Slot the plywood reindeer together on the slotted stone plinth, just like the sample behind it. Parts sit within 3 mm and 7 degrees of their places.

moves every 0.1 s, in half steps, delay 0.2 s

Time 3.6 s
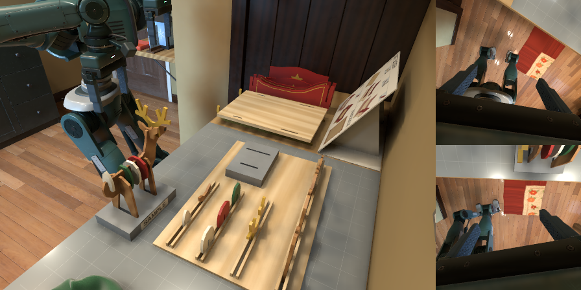C533 R433577417500600500474500403110e361534396 L453557497500600499474499403110e468489569

hold
R500494500 L500494500
R500480500e500482500 L500480500e500482500
R500464500e500464500 L500462500e500464500
R500452500e500456500 L500452500e500454500
R500448500e503460499 L500448500e499454502
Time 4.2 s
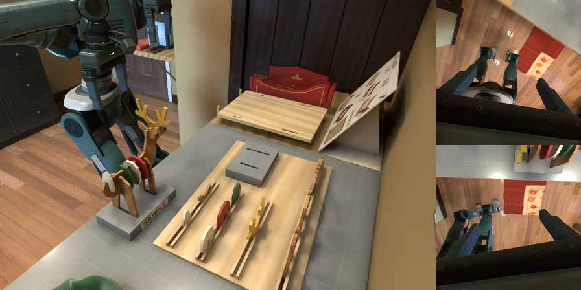C533 R433576417500600501474501403110e361533396 L453556497500600499474499403110e468488569

R500452500e503460499 L500452500e499456502
R500462500e500454500 L500462500e500458500
R500480500e496460503 L500480500e502468496
R500494500
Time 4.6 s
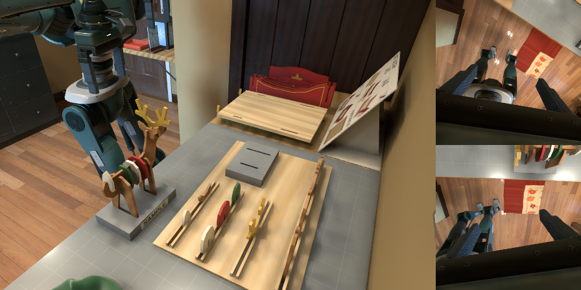C533 R433564417500600501474501403110e361524396 L453544497500600499474499403110e468479570

hold
hold
hold
hold
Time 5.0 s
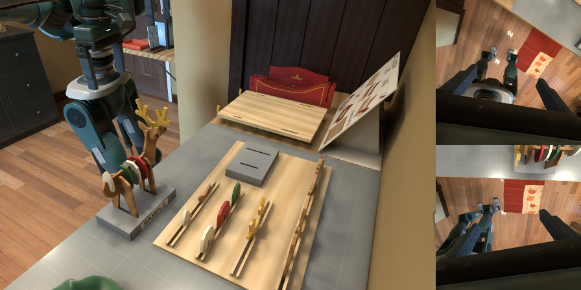C533 R433563417500600500474500403110e361519396 L453543497500600499474499403110e468475569

B504497502
B514492508
B527484515
B539477522
B548472527
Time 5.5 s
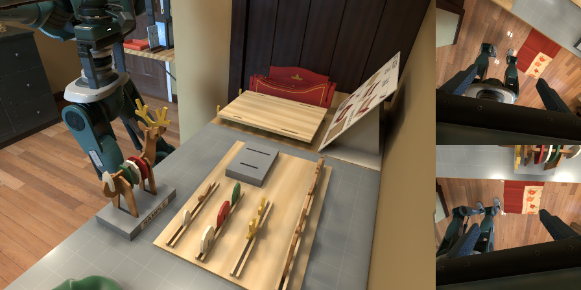C533 R435562416501600500475500403110e364519394 L454542496500600499475499403110e469475568

B553470530
B554469531
B552470529
B547473526
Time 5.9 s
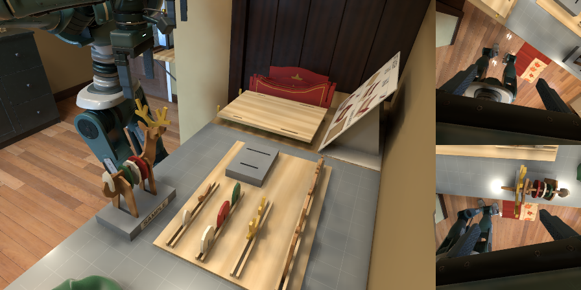C533 R459563405500600500482500402110e389519378 L472543486500600499482499402110e482475559

B538478521
B526485515
B512492508
hold
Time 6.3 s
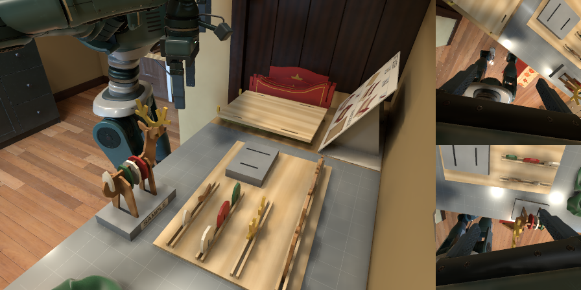C533 R485563394500600501490501401110e417519362 L492543476499600499490499401110e495475550

hold
hold
hold
hold
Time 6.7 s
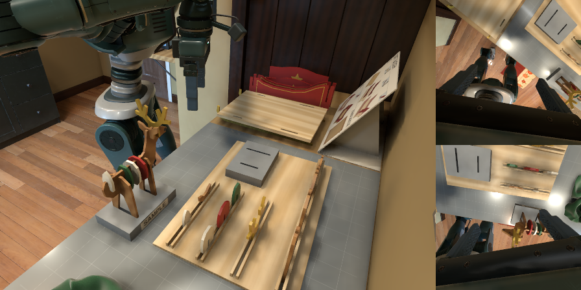C533 R488562393500600500491500400110e422519360 L495542475500600499491499400110e497475549

hold
hold
hold
R503502499500504500500
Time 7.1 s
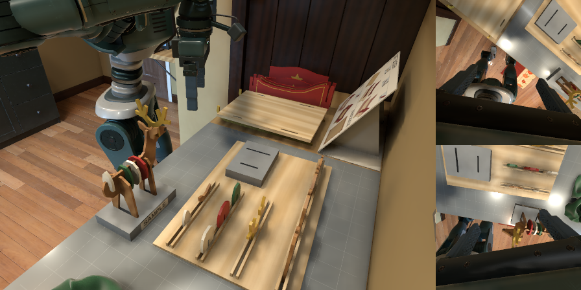C533 R488563393500600500491500400110e421519360 L495543475500600499491499400110e497475549

R508504497503510499500
R514506494507518499500e504512497
R522510491510528498500e509524496
R530514489512536499500e513524496
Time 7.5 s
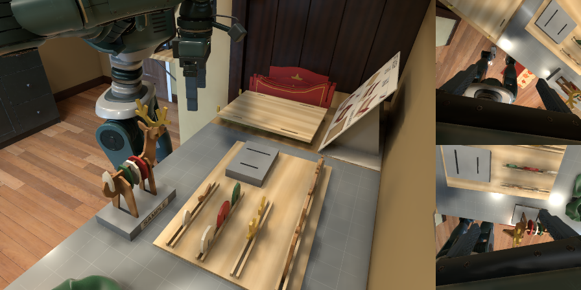C533 R489563393500600501488501401110e422519360 L495543475500600499491499400110e497475549

R536518487513542500500e521526495
R540524487516548504500e525528495
R547526486516556504500e530528493
R553532484514560507500
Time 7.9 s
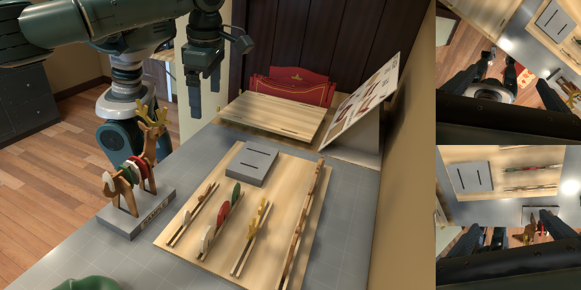C533 R494565391501600508469508405110e424524359 L495543475500600499491499400110e497475549

R556534482512562508500
R558536482510562512500e545520500 Le501500498
R559536481507564513500e549512500
R565534477503570515500e556504504 Le500500500
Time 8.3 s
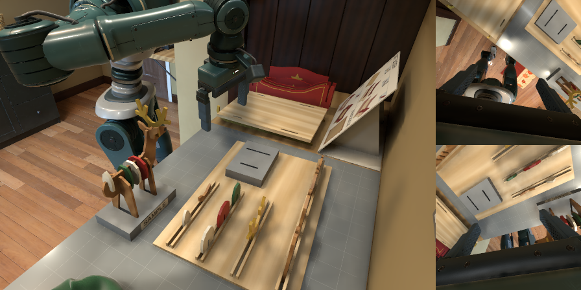C533 R504571388502598518433515427110e432531358 L495543475500600499491499400110e497475549

R563536473501568516500e558502505
R556528473495562513500e551496506
R552524468491560513500e549488509 Le500500500
R548516464487558512500e546482507
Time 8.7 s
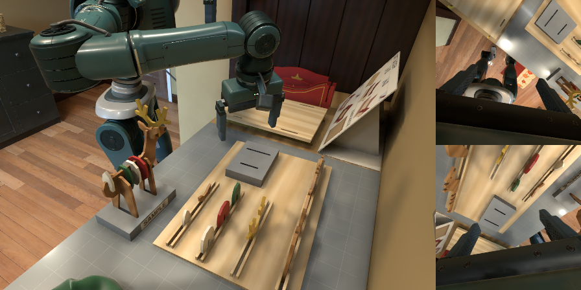C533 R518579383501598521405507471110e443532359 L495543475500600499491499400110e497475549

R543510459487554509500e542478510 Le500500500
R537504458486550506500e535478511
R532498460485544503500e529478510
R525494463486538502500e527476509
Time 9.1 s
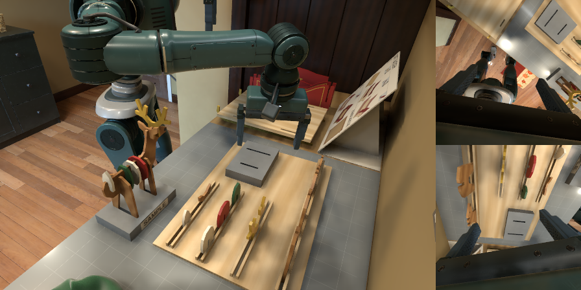C533 R528583376500599513401498513110e453529361 L495542475500600499491499400110e497474549

R521492468488530501500e519482507
R515492474491522500500e517484506
R508496484493514501500
R504498493
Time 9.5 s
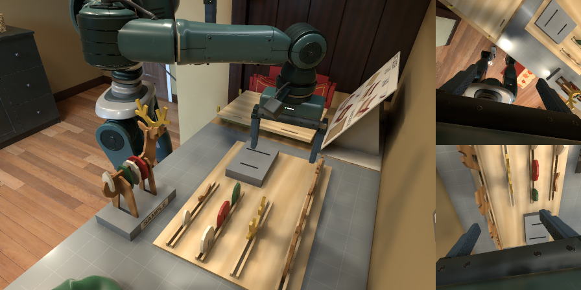C533 R534581368500600503408499540110e458525363 L495542475500600499491499400110e497475549

hold
hold
R501500498500500500460
R510498494500500500460
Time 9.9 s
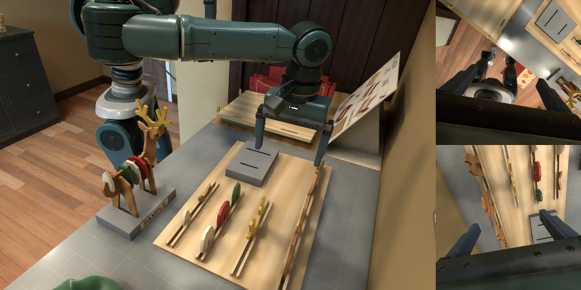C533 R535581366500600500411500546110e459523363 L495543475500600499491499400110e497475549

R519498489500500500460
R535516480500500500460
R546538472498500499460
R549558469498498499460
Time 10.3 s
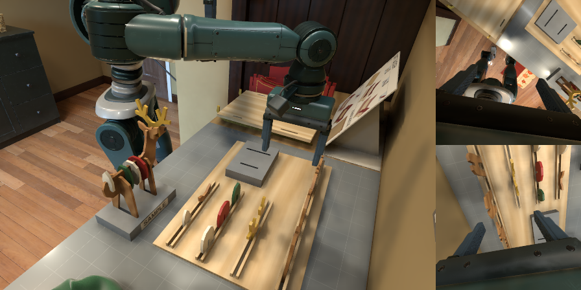C533 R537580364500600500411500546087e461523364 L495542475500600499491499400110e497475549

R544562471498498499460
R531556480500500500466
R516542490500500500500
R504524496
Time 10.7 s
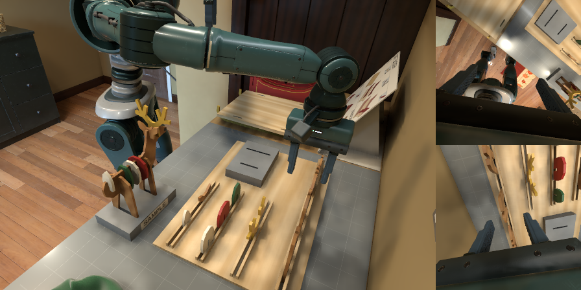C533 R545589359500600500411500545055e472527369 L495543475500600499491499400110e497475549

R501508498
hold
hold
R499518502
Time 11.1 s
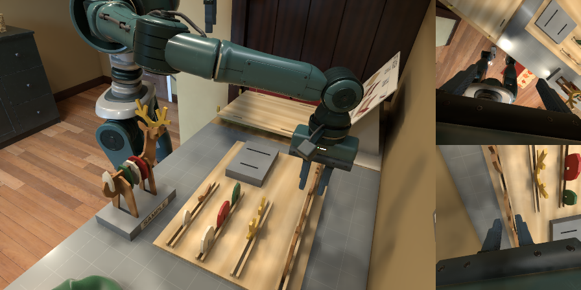C533 R548596357500600500411500545026e475529371 L495542475500600499491499400110e497475549

R499536502
R499546502
R500542500
R499532502
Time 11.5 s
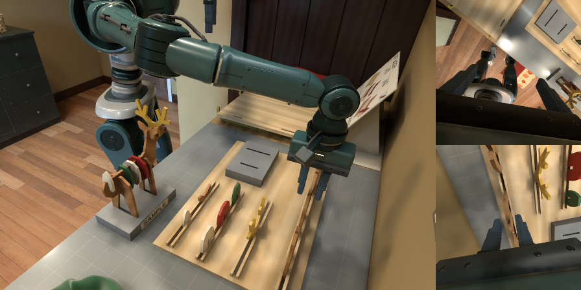C533 R548601358500600500411500545026e475531371 L495543475500600499491499400110e497475549

R500518500
R500508500
hold
hold
